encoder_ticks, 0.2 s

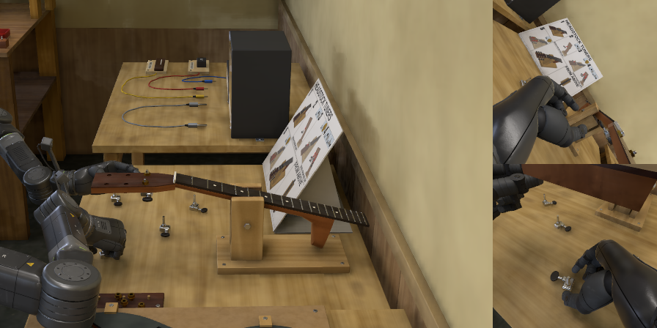R joints 87 33 -89 126 37 -67 111, 446 38 28, -2 53 -85, 100 3 -1, 20, tips 15 22 124, 15 71 126, 6 44 74, -10 41 66, -21 39 60. L joints 76 63 -93 132 140 57 21, 521 135 153, 57 -81 14, -81 -58 0, 14, tips 15 -26 125, 15 -67 126, 6 -43 74, -10 -40 66, -22 -39 60. Torso joints 175. Base. Camera 295 -1468 865, 28 88 -39, 96 -30 2
3043,2422,1035,3479,2466,1288,3306,20,15,22,124,15,71,126,6,44,74,-10,41,66,-21,39,60,2913,2760,988,3547,3644,2694,2292,14,15,-26,125,15,-67,126,6,-43,74,-10,-40,66,-22,-39,60,175,0,0,2048

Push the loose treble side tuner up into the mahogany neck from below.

3025,2409,1027,3472,2434,1281,3317,21,14,22,124,15,71,126,6,44,74,-10,41,66,-21,39,59,2913,2760,988,3547,3644,2694,2293,14,15,-26,125,15,-66,125,6,-44,74,-10,-40,66,-21,-39,60,175,0,0,2048
